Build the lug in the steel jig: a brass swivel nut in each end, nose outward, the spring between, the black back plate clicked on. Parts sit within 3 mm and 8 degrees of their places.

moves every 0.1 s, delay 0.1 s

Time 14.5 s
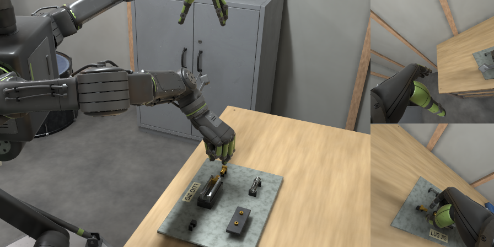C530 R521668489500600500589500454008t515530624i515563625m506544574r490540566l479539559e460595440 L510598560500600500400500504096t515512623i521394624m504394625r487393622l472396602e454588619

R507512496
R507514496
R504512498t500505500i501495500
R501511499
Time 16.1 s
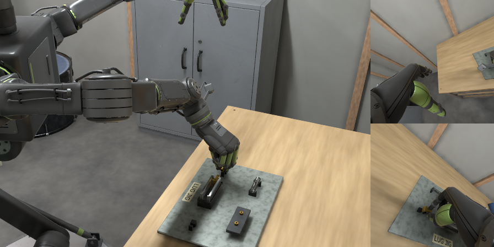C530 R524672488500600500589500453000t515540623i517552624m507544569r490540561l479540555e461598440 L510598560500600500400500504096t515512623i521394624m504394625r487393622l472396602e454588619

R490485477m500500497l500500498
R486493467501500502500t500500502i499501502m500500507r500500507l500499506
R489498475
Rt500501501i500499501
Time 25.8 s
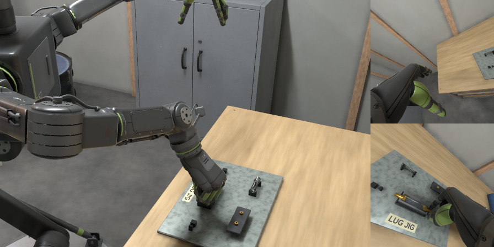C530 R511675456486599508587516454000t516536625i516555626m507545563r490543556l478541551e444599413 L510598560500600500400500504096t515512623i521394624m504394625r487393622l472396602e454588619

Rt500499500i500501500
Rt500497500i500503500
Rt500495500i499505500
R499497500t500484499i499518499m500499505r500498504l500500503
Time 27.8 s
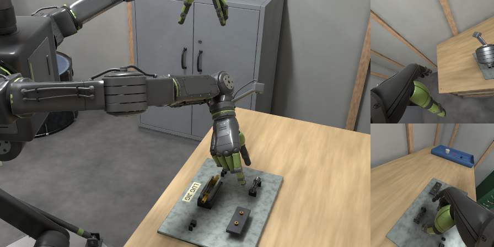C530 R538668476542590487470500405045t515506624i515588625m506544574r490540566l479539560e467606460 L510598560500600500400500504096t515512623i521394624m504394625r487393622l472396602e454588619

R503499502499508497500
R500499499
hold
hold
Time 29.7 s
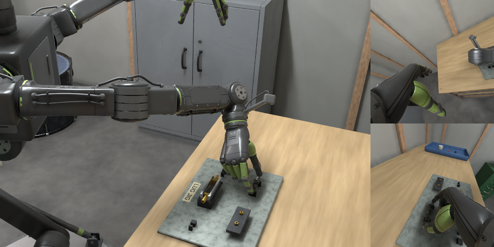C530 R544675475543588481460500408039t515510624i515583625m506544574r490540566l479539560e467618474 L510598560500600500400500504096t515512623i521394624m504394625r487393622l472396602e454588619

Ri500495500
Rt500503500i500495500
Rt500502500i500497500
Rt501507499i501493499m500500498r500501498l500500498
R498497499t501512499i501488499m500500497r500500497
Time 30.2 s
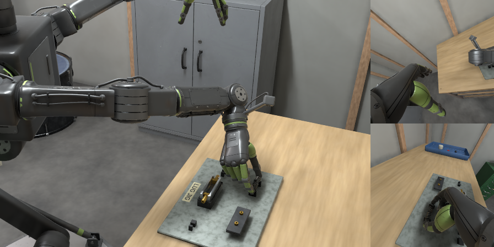C530 R544676475543588481460500408034t515512625i515578625m506544574r490540566l479539560e467619474 L510598560500600500400500504096t515512623i521394624m504394625r487393622l472396602e454588619

R498488499t500513498i501488498m500500497l501500497
R498478499t500514498i501486498m500500497r500500497
R491475497t500515498m500500497r500500497l501501498e501486482
R481477494m500500497l500500498
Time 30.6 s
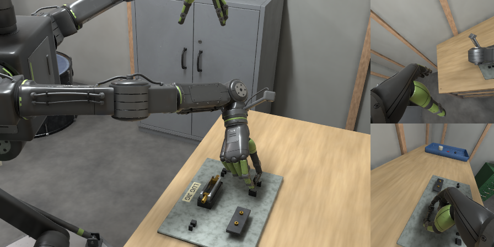C530 R544672475543588481460500408032t515513624i515577625m506544571r490540563l479540557e468616473 L510598560500600500400500504096t515512623i521394624m504394625r487393622l472396602e454588619

R470487491501500499500m500500497r500500497l500500498
R461496489503500498500
R456501487t501514499m500500497r500500497l500501498e491481456
R455504487503500499500e490475466
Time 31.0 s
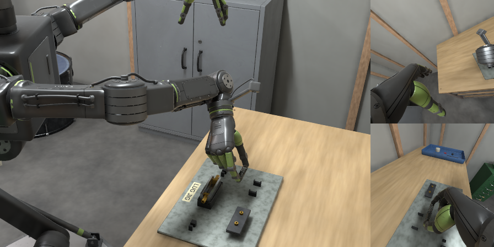C530 R532666472545588483460503408032t515514624i515577625m506544567r491540560l479540554e467609455 L510598560500600500400500504096t515512623i521394624m504394625r487393622l472396602e454588619

R461505489m500500497r499501498l500501498e491480475
R472505492e493490483
R485503496501500501500
R494501498m500501499r500501499l500501499
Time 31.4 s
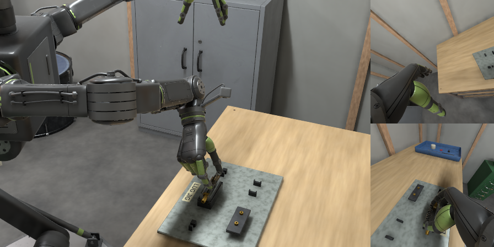C530 R516668468546587486461506408032t515514624i515577625m506544564r490541557l478541552e463601443 L510598560500600500400500504096t515512623i521394624m504394625r487393622l472396602e454588619

hold
R499499500
Rr500502499l500500499
hold
R499500500
R499502500501501500500
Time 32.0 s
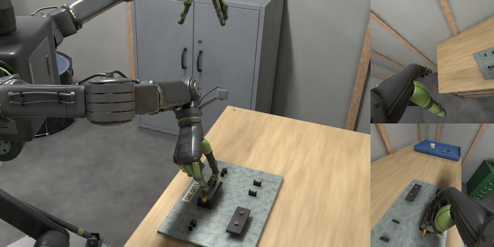C530 R515668468546588487461506408033t515514624i515577625m506545563r490543556l478542551e463601442 L510598560500600500400500504096t515512623i521394624m504394625r487393622l472396602e454588619

R499504501
R498505501
R498504501
R499502500
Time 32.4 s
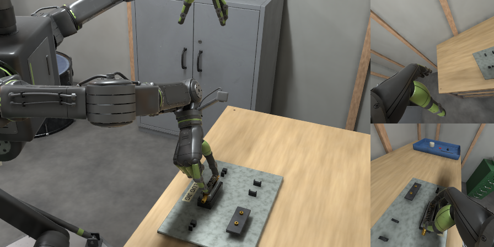C530 R515670468545588487460507409033t515514624i515577625m506545563r490543556l478542551e463602442 L510598560500600500400500504096t515512623i521394624m504394625r487393622l472396602e454588619

R499501500
R499501499
R499501499499500501500
R499502500497500502500
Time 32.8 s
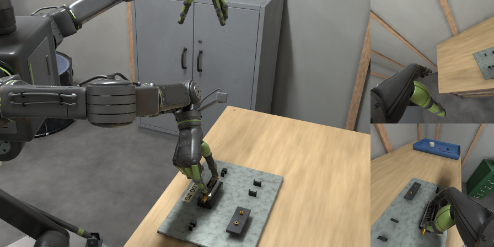C530 R514670468545588486460506409033t515513625i515577625m506545563r490543556l478542551e463602443 L510598560500600500400500504096t515512623i521394624m504394625r487393622l472396602e454588619

R499503501495501502500e504499513
R499502500
R499501500499500501500
R499501499
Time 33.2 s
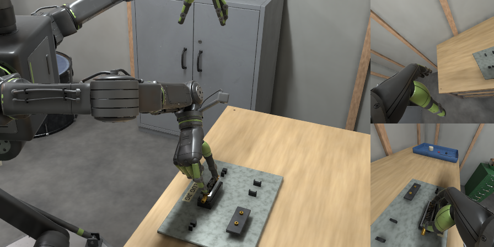C530 R515671468543588481459501409033t515513625i515577625m506545563r490543556l478542551e464602446 L510598560500600500400500504096t515512623i521394624m504394625r487393622l472396602e454588619

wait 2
R499501499
Rt501511499i500490499
Rt500504500i500497500
Rt500499500i500501500
Rt500497500i500503500
Rt500495500i500505500
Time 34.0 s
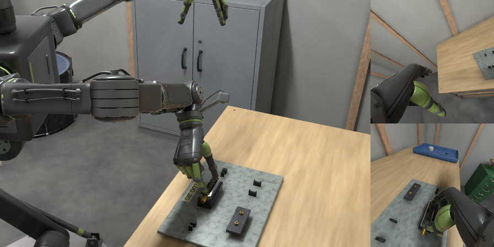C530 R515671468543588481459500409034t515512625i515578625m506545563r490543556l478542551e464602447 L510598560500600500400500504096t515512623i521394624m504394625r487393622l472396602e454588619

Ri500507500m500499505r500498504l501498504
Ri500505500m500498507l500499503
R499499499t500498500i500504500m500498508r500498507l501498506
Ri500501500m500500506r500500504
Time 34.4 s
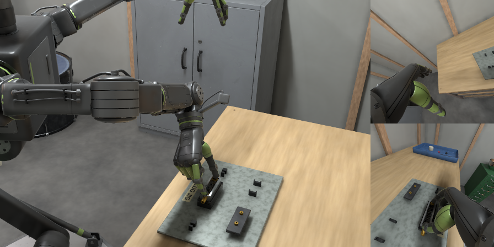C530 R514671468543589481459500409041t515508625i515584625m506544567r490542559l478540553e464602446 L510598560500600500400500504096t515512623i521394624m504394625r487393622l472396602e454588619

Rt500499499m500501504r500500503l500500503
Rt500502500i500497500m500501503r500499504l500500503
Rt500508500i500492500m500500499r500499502l500500501
R499497499t500513499i500486499m500500497r500500498l501500498
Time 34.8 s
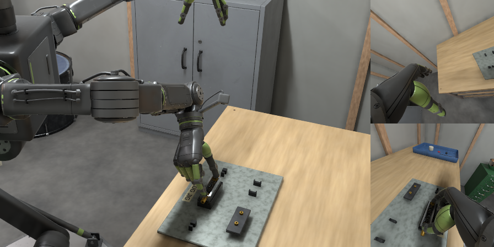C530 R515672468543589482459501409042t515507624i515585625m506544573r490541563l478540558e464602446 L510598560500600500400500504096t515512623i521394624m504394625r487393622l472396602e454588619

R500490497500497501500t500514499i501487499r500500497
R502484494500492502500t501512499m500500497r500500497
R505486488501482505500t501513498i501489498m500500497r500500497l501501498
R508493483501474508500t500497501i499505501m500500504r500500502l500500502
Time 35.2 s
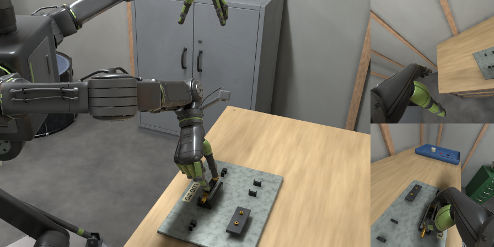C530 R515668467542589484465500407022t515521624i516571625m506544570r490540562l479540556e463599444 L510598560500600500400500504096t515512623i521394624m504394625r487393622l472396602e454588619

R510497479501469509500r500499503l500500502
R511499480501468510500m500500502
R511499480499468510500m500500502r500500502l500500502
R511500481498467510500i500501500r500500502
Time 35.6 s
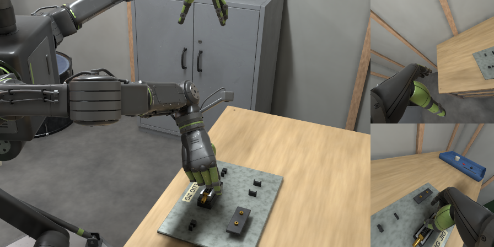C530 R519667460533594502507500400026t515519625i515575625m506543573r490539564l479540557e457595431 L510598560500600500400500504096t515512623i521394624m504394625r487393622l472396602e454588619

R511500482497467509500
R511501482495467509500r500501501l500499501
R511501482494467508500e487499484
R511501483493467507500e489499487
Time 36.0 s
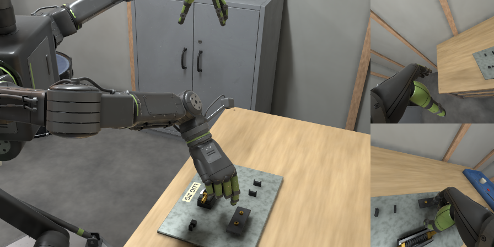C530 R524668452516598509553500415027t515518625i515576625m506543574r490540566l479540559e450595421 L510598560500600500400500504096t515512623i521394624m504394625r487393622l472396602e454588619

R510502484493469506500
R509503486493472506500
R506503490495479504500e496508493
R504501494497486502500e497512493
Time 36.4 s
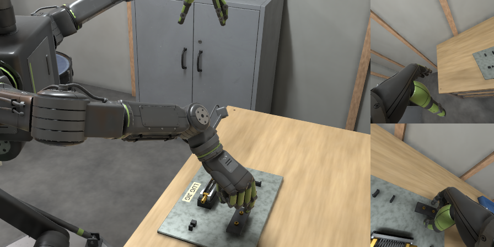C530 R528669445502600503585500448027t515518625i515576625m506543574r490540566l478539559e446595416 L510598560500600500400500504096t515512623i521394624m504394625r487393622l472396602e454588619

R501500496498492501500
hold
hold
hold
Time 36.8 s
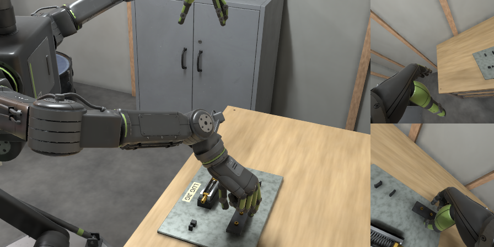C530 R529670443500600500592500460027t515518625i515576625m506543574r490541566l478539559e445598413 L510598559500600500400500504096t515512623i521394624m504394625r487393622l472396602e454588619

hold
hold
R499499501
R499499502
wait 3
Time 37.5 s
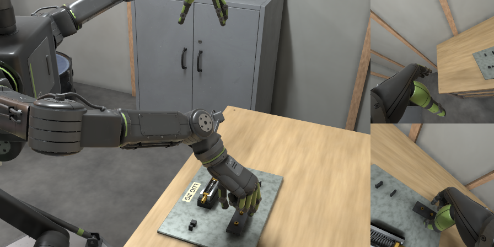C530 R529670443500600500592500460027t515518625i515576625m506543574r490541566l478539559e445598413 L510598560500600500400500504096t515512623i521394624m504394625r487393622l472396602e454588619

R501505500
R503511499
R503512498
R501510499t500506500i500495500
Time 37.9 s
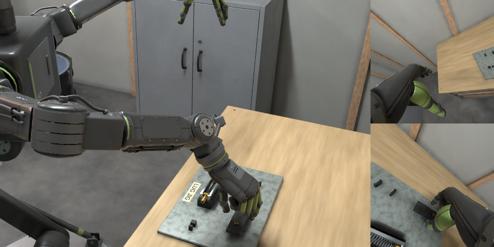C530 R530673443500600500592500460027t515518625i515576625m506543574r490541566l478539559e446599414 L510598560500600500400500504096t515512623i521394624m504394625r487393622l472396602e454588619

R499508500
R499507500i500495500
R499504500t500505500i500495500
R499501501t500505500i500495500
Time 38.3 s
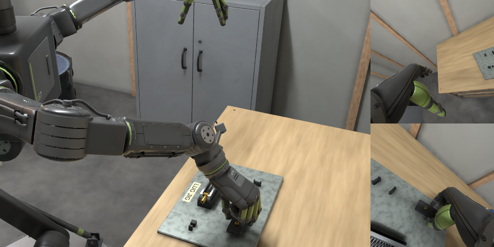C530 R530677443500600500592500460019t515523625i515572626m506543574r490541566l478539559e446601414 L510598560500600500400500504096t515512623i521394624m504394625r487393622l472396602e454588619

Rt500505500i500495500
Rt500503499i500496499
Rt500507498i501492498m500500498r500500498l501500499
Rt501511497i502488497m500500497r500500497l501500497
R499497500t501512497m500500497
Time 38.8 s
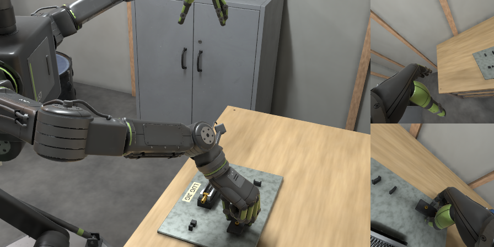C530 R530677443500600500592500460016t515525625i515569626m506543574r490541566l479539559e447602414 L510598560500600500400500504096t515512623i521394624m504394625r487393622l472396602e454588619

R499488500t501512497i501488497m500500497r500500497
R498477501m500500497r499500497l501500497
R495472506m500500497
R492475514500500501500m500500497r500500497
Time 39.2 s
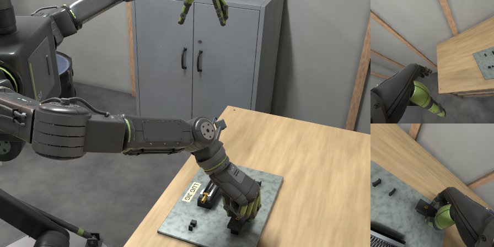C530 R530673443500600500592500460015t515526624i515569625m506543570r490540562l479539556e446600414 L510598560500600500400500504096t515512623i521394624m504394625r487393622l472396602e454588619

R485485527501500503500m500500497r500501497l500500498
R478496538501500504500
R475503543501500504500m500500497r500501497l500501498
R476505540502500504500e510494514
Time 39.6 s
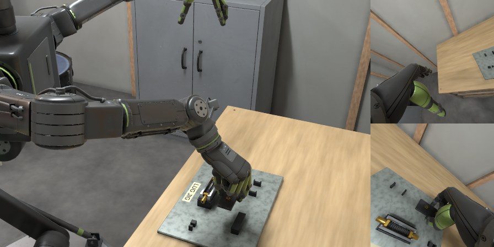C530 R524666454497600502592504460015t515526624i515569625m506543566r490541558l479539553e446596416 L510598560500600500400500504096t515512623i521394624m504394625r487393622l472396602e454588619

R481506531
R487504521501500502500m500501498r499501499l500501499
R493502511
hold
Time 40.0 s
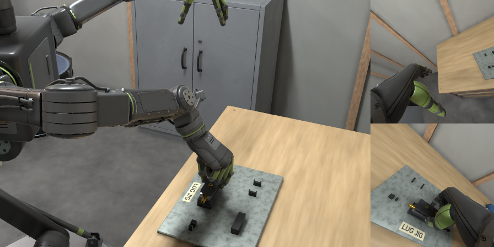C530 R516669467493600503591508460015t515526624i515569625m506544564r490541557l479540552e449594420 L510598560500600500400500504096t515512623i521394624m504394625r487393622l472396602e454588619

R499499500
Rm500501500r500501499l500501500
hold
R499501500
R500503501
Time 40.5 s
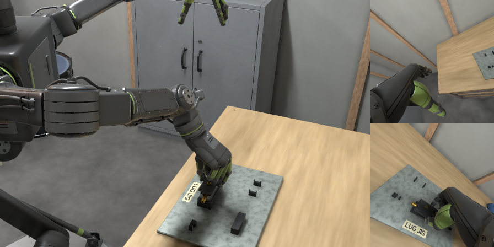C530 R515669468492600504591509460016t515526624i515569625m506545563r490543556l478541551e450594421 L510598560500600500400500504096t515512623i521394624m504394625r487393622l472396602e454588619

R500504501500499500500
R500503500
R499501500
R498500500500500499500
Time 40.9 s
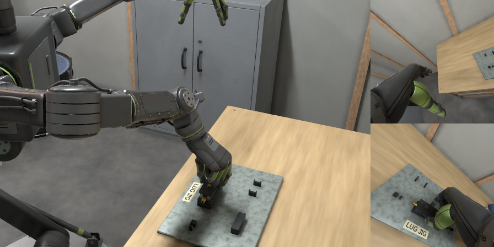C530 R516671469492600504592509461016t515526624i515569625m506545563r490543556l478542551e450595421 L510598560500600500400500504096t515512623i521394624m504394625r487393622l472396602e454588619

R497499501500500498500
R497500500499500498500
R498501500498500496500
R499501500497500494500
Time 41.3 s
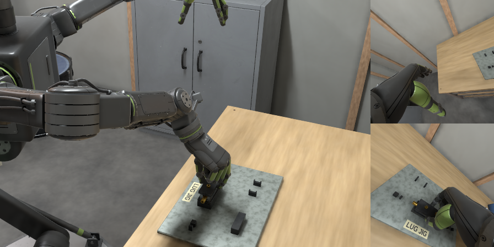C530 R515671469494600503592507461016t515526624i515569625m506545563r490543556l478542551e450595421 L510598560500600500400500504096t515512623i521394624m504394625r487393622l472396602e454588619

R499501500
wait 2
Rt500509498i501491498
R499499500t500503500i500497500
Rt500499500i500501500
Rt500497500i500503500
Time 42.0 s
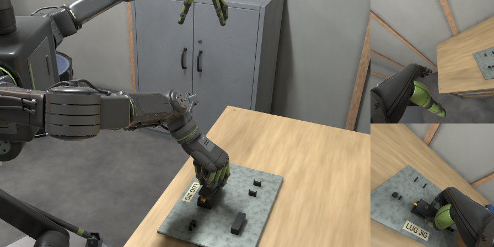C530 R515672469499600501592501461017t515525624i514569626m506545563r490543556l478542551e450595421 L510598560500600500400500504096t515512623i521394624m504394625r487393622l472396602e454588619

R499498500500500499500t500498500
R499496500
R499494500500501499500m500499502r500499502l500499501
R499493501m500499506r500499504l500499504
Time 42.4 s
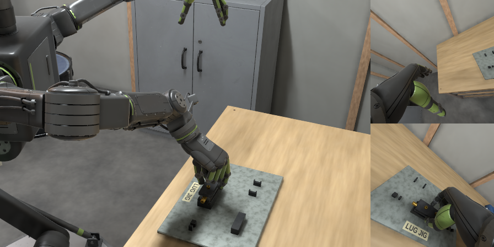C530 R515671468500600501592500461021t515523625i515572625m506545563r490543556l478542551e450595420 L510598560500600500400500504096t515512623i521394624m504394625r487393622l472396602e454588619

R499493501t500507500i500494500m500498511r500498510l501498509
R499493500t500513500i501488500m500499509
R499494500i501488500r500499506l501499505
R499496500t500502499i500497499
